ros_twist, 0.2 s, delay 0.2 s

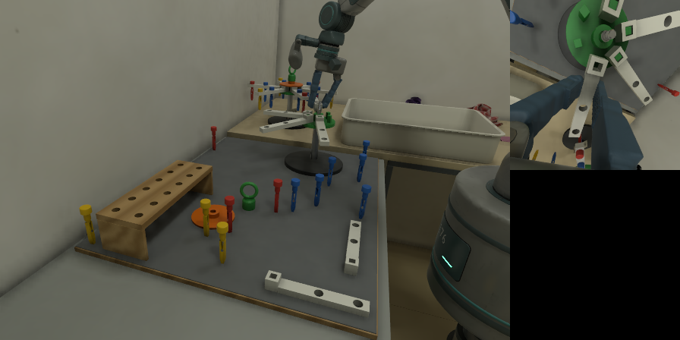R 480 -381 184, 16 3 -99, 98 10 16, 21. Base. Camera 485 648 409, 15 -90 -41, -98 -18 3

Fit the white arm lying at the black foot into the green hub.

twist: {linear: {x: 0.000, y: -0.003, z: -0.026}, angular: {x: 0.00, y: 0.00, z: 0.00}}
gripper: {position: 0.009}
cmd_vel: {linear: {x: 0.000, y: 0.000}, angular: {z: 0.00}}
